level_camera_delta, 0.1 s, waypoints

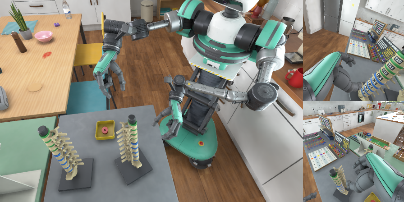R -110 440 448, 39 81 -44, -74 -1 -67, 26, tips 15 18 124, 15 75 126, 6 43 74, -10 40 66, -22 39 60. L 56 617 408, -67 59 -44, -54 2 84, 58, tips 15 -10 125, 24 -83 126, 7 -83 125, -10 -41 66, -22 -39 60. Base. Camera 1621, 3 74 68, 100 -4 0

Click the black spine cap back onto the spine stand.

done
